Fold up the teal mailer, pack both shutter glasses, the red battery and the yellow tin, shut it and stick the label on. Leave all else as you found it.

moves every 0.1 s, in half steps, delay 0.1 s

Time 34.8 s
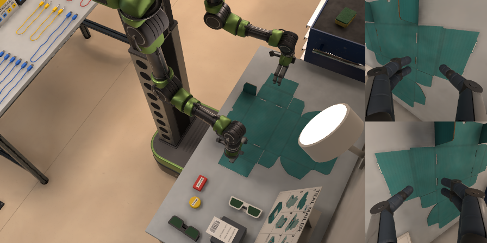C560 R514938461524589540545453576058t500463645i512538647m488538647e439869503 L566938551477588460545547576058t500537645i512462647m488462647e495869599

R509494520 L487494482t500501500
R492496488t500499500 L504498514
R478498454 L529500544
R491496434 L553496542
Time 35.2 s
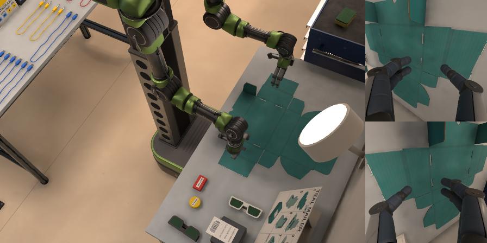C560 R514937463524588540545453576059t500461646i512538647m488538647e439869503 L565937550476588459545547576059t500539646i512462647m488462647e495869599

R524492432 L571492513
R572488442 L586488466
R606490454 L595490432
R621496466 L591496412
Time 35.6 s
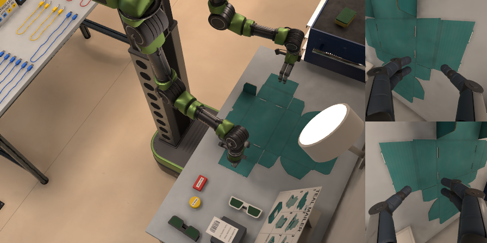C560 R519936452524588541544453576059t500461646i512538647m488538647e449867494 L577936551476588459544547576059t500539646i512462647m488462647e507868593

R617510478 L578510409
R590544503 L542544421
R560574525 L509574438
R528580532 L486580460
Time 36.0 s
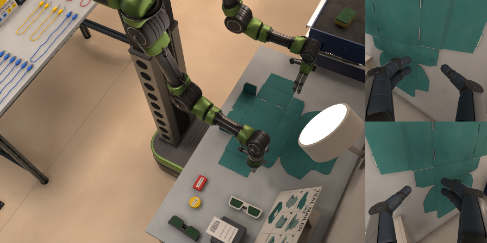C560 R537938448523588541545453576059t500461646i512538647m488538647e462864487 L589938537476588460545547576059t500539646i512462647m488462647e519864586

R513566526 L483566476
R504540514 L490538490
R501518506 L495518496
hold
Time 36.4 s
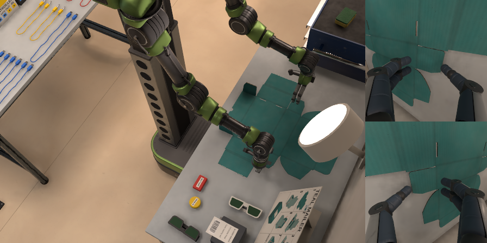C560 R541951452524588541544453576059t500461646i512538647m488538647e468861485 L587951531476588459545547576059t500539646i512462647m488462647e524861582

hold
hold
hold
hold
R498512503 L500512503
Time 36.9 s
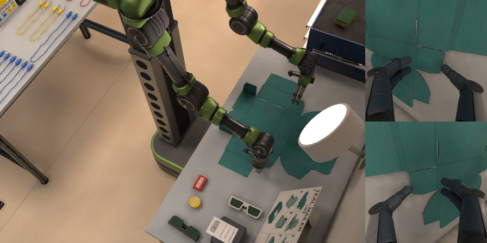C560 R541951452524588541545453576059t500461646i512538647m488538647e467861486 L588951531476588459545547576059t500539646i512462647m488462647e523861582

R499524504 L500524503
R504524511 L497524498
R508514516 L492514488
R509504520 L487504482t500501500
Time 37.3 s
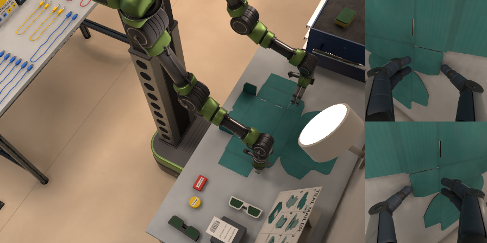C560 R542954453524588540545453576059t500462645i512538647m488538647e469861485 L588954531476588459544547576058t500538645i512462647m488462647e525860580

R508504522 L485504480t500502500
R506502518 L488502486
Rt500499500
L493504492
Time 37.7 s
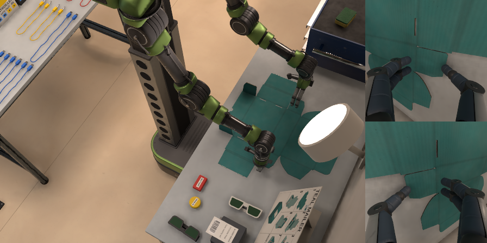C560 R543954455523589539545454577062t500459645i512538647m488538647e469861486 L586954529477589460545546577062t500541645i512462647m488462647e525860579

Rt500503501
Lt500497501
Rt500504501
Rt500505501 Lt500496501
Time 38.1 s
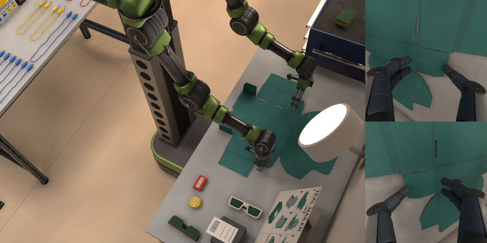C560 R543954455523589539545455577061t500459646i512538647m488538647e470861486 L586954529477589461545545577062t500542645i512462647m488462647e525860579

hold
Rt500506500 Lt500495501
R499502507 L494502498
R501496506 L494496498t500494501
R499488507t500506500 L493488497
R501476508 L494478495
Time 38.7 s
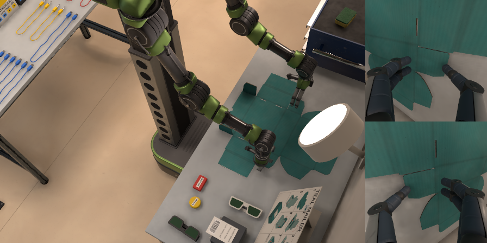C560 R543953456523589540545454577062t500458646i512538647m488538647e469861486 L586953529477589460545546577063t500542646i512462647m488462647e524861580

R501466508t500507500 L492466494t500492499
R504458514t500508500 L490458490t500491499
R506454518t500509499 L487454484t500490499
R508460519t500510499 L488460483t500490499
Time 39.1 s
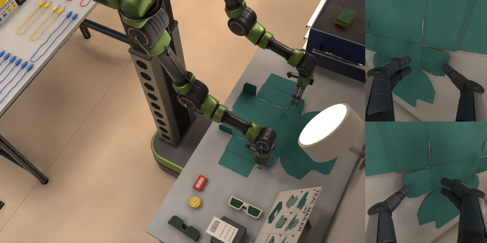C560 R544947457523589539545454577063t500458646i512538647m488538647e467862488 L586947528477589460545546577063t500542646i512462647m488462647e521862581

R506476515 L490476487t500489499
R504490511t500510499 L492490491
Lt500490499
hold
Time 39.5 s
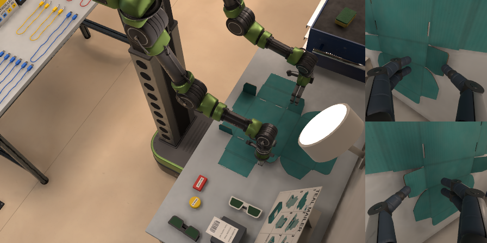C560 R545943458523589539545454577060t500460645i512538647m488538647e466863489 L585943527477589460545546577061t500540646i512462647m488462647e520862581

Rt500509499 Lt500490499
hold
R504498511 L492498491
R508484522 L485484480
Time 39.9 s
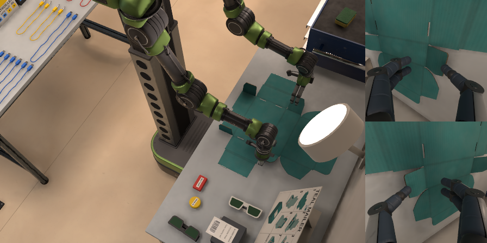C560 R545943458523589539545454577059t500461645i512538647m488538647e466863489 L585943526477589461545546577060t500539645i512462647m488462647e520862581

R515470535t500508500 L478472467
R524466547 L471466456
R528472555 L467472448
R531482558507500498500 L464482443495502503500t500494500
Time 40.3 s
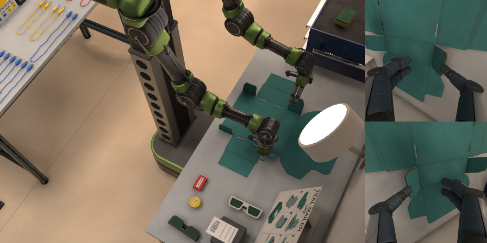C560 R548937463523589539545455577055t500466645i512538647m488538647e466863491 L582937521478589461545545577054t500533644i512462647m488462647e519863580

R531492561512500494500t500503501 L464492443489502507500
R529502557523500487500t500498502 L464500446476500514500t500503501
R527510552533500481500t500494502 L467510451465500521500t500507502
R522524546540500478500t500490502 L471522456461500523500t500510502
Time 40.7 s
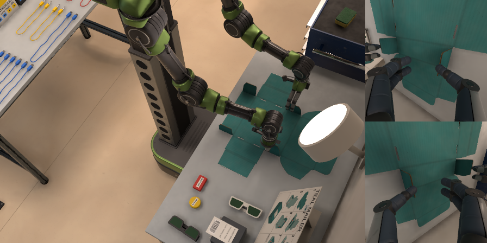C560 R553936473528584547542445572047t500473644i512538647m488538647e467863492 L576936511472583452542555572048t500528644i512462647m488462647e518863579

R518534538539500477500t500487502 L475534464461500523500t500512502
R515544530533500481500t500485502 L481544472467500519500t500514502
R508548522528500484500t500484501 L487548482472500516500t500516502
R507538513521500486500t500491500 L493540487478500511500t500509500
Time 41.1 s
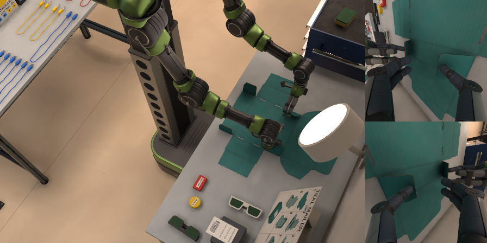C560 R556942478536570562536429560059t500462646i512538647m488538647e468862490 L573942506463570439535572560059t500538646i512462647m488462647e520862579

R503534510516500490500 L494534495483500509500t500506500
R498530506515502491500 L493530499487500507500t500503500
R496518502t500499500 L496516502489500504500t500501500
R492482491501502498500t500501499 L501484511498500499500t500499500
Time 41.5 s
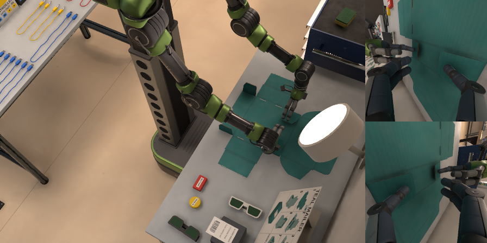C560 R558947480540561568531421552064t500456646i512538647m488538647e471860487 L572947504459561432531579552065t500544646i512462647m488462647e525860577

R485450478491500505500t500502499 L511450524509498495500t500498500
R474436462481500511500t500502499 L522436543519498489500t500498500
R467444448476500514500t500502500 L528442555524500486500t500498500
R463464440473500514500t500502500 L534466563527500486500t500497500
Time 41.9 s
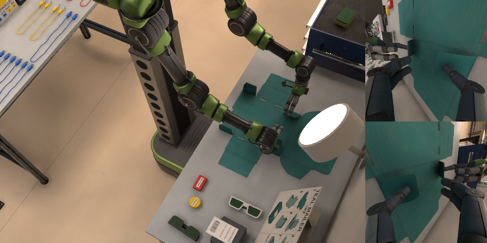C560 R554939474538568563534426558062t500459645i512538647m488538647e466862489 L575939510463568436534574558063t500542646i512462647m488462647e521862581

R472482449476500514500t500502500 L530482549526500487500
R500484487483500509500 L511486506517500491500
R512486514489500507500 L494484482
R478494505492498504500 L485494519507500495500
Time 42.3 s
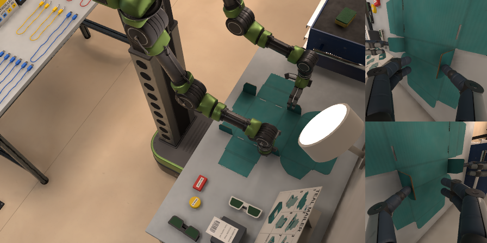C560 R552937469533576555539435566060t500460645i512538647m488538647e465863489 L578937515467576444538565566061t500540646i512462647m488462647e520863582

R426508474493500505500 L486508578507500495500
R386520447492500504500 L487520625509500495500
R373522437492500504500 L489522639509500495500
R373526435491500505500 L493524640509500495500
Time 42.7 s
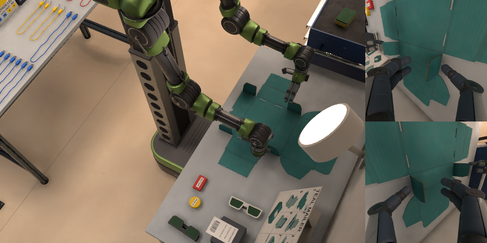C560 R537939463531580552540440569060t500460645i512538647m488538647e456866492 L577939530470580448540560569061t500540646i512462647m488462647e512866589

R376526434491500505500 L496526640509500495500
R377528433491500505500 L496528640509500495500
R377526433491500505500 L495528641509500495500
R376526434491500505500 L493526640509500495500
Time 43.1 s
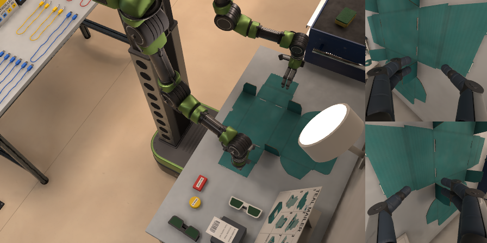C560 R516944451529583548542444572060t500460645i512538647m488538647e446868495 L576944554472583452542555572061t500540646i512462647m488462647e505868596

R387526446489500507500 L491526623509500495500
R433530475489500507500 L489528571511500493500
R481532505489500507500 L488532516512500494500
R514534521491500505500 L487534477511500496500
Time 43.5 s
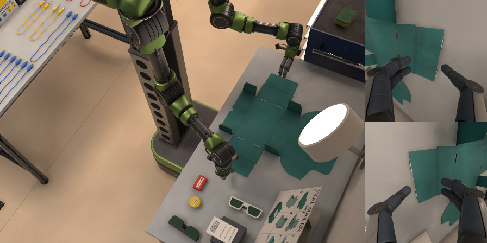C560 R502949446526587543544450574060t500460645i512538647m488538647e442869498 L575948569475587457544550575061t500540646i512462647m488462647e500869599

R523532523493500505500 L492532468
R518528517 L495528478
R508522509 L496522489501500498500
L496514499
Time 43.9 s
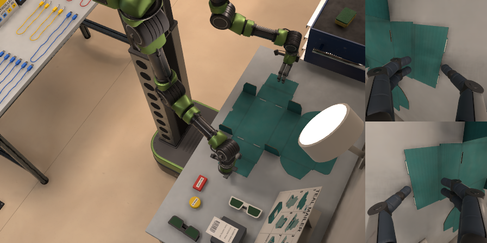C560 R506954448524588541545453576060t500461645i512538647m488538647e443869498 L574954565476588459544547576060t500539646i512462647m488462647e501869598

hold
R498504503t500499501 Lt500501500
hold
Lt500502500
hold
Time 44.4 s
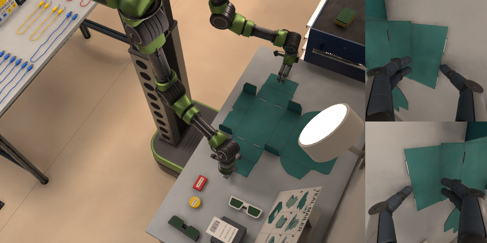C560 R506954448524589540545454576058t500463645i512538647m488538647e443868498 L574954565477589460545546577058t500537645i512462647m488462647e501869598

R501504508t500497501 L494504495t500503500
R504504514 L489502488
R508504522 L487504482t500503501
R510504526t500497501 L483504479t500503501
R508504522 L485504483
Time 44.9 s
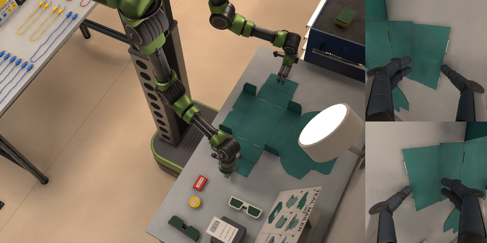C560 R506954449524589539545454576059t500462646i512538647m488538647e443869498 L573954564477589460545546577059t500539645i512462647m488462647e501869597

Rt500497500 L489504488
R501506511
Lt500499501
Rt500501501 Lt500498501
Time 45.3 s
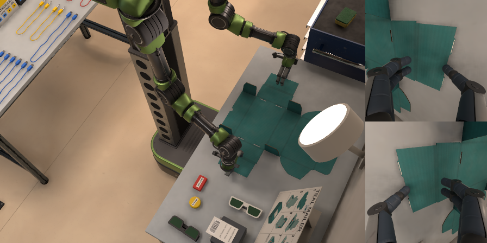C560 R507954451523589539545455577063t500458645i512538647m488538647e443869499 L573954562477589461545545577063t500543645i512462647m488462647e500869597

Rt500502501 Lt500497501
Rt500503501 Lt500496501
Rt500504500
R499506507 L493506497t500495500
R499504507t500505500 L493504497t500495500
R499498507 L493498497t500494500
R499490507t500504501 L494490498
R499480507t500505501 L493482497t500494500
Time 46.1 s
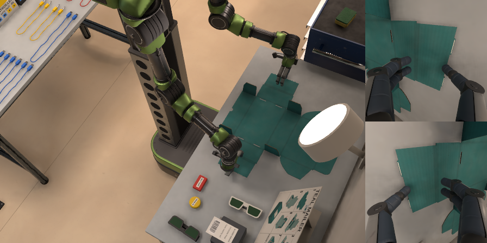C560 R508953451523589539545454577062t500458646i512538647m488538647e442869499 L572953562477589461545545577062t500542646i512462647m488462647e500869598

R501470508 L494470495t500493500
R501462511t500508500 L491462493t500492500
R506458518t500509499 L488456486
R509458520t500510499 L487458484t500491499
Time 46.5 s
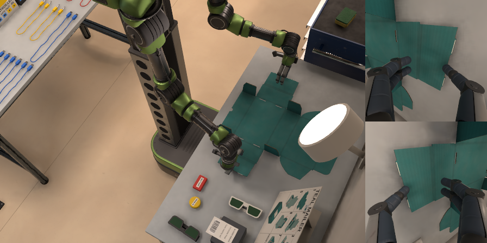C560 R508949452523589539545454576064t500456646i512538647m488538647e441869500 L572948561477589460545546577063t500543646i512462647m488462647e498869598

Rt500511499 L488472486t500489499
R506486512t500512499
Rt500512498 Lt500489499
R501500508t500513498 Lt500489499
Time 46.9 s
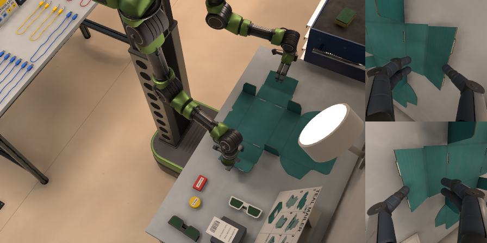C560 R509944454523589539546455576063t500457646i512538647m488538647e440869501 L571944560477589461545546577062t500542646i512462647m488462647e497869598

Lt500488499
Rt500512499
Lt500488499
Rt500512499
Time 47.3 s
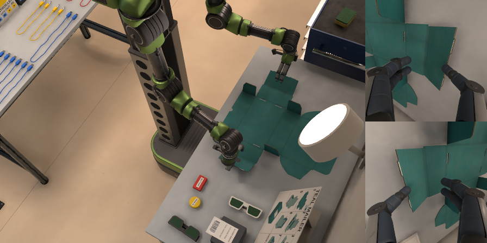C560 R509944453523589539546455577061t500460645i512538647m488538647e440869501 L571944560477589461545545577061t500541646i512462647m488462647e497869598

R504494514 L490492487
R510482526 L482480478t500488498
R516472538 L475470464
R521472547t500512500 L469470455t500487499
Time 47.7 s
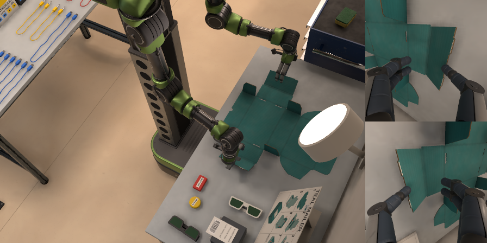C560 R510940455523589538546455577060t500461645i512538647m488538647e439869502 L570940558478589461545545577060t500539645i512462647m488462647e496869599

R523480549 L468480454
R522490546 L471490459t500491500
R520498542 L475498464t500496501
R517502537t500499501 L478500470t500502501
